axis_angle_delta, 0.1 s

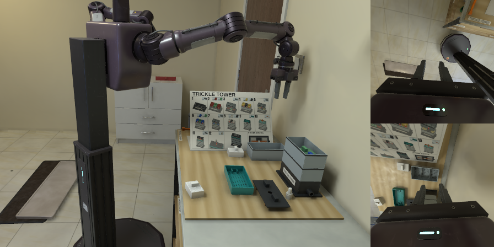R 560 -517 303, 0 0 -100, 89 -45 0, 34. L 383 258 335, 0 0 -100, -55 -83 -1, 34. Base. Camera -597 -1105 584, 65 68 -34, 73 -68 5

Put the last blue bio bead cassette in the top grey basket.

right position: 0.8 2.7 1.3; rotation: 0.00 0.00 1.00 15.0
left position: 0.0 0.0 0.0
base: 0.0 0.0 0.0
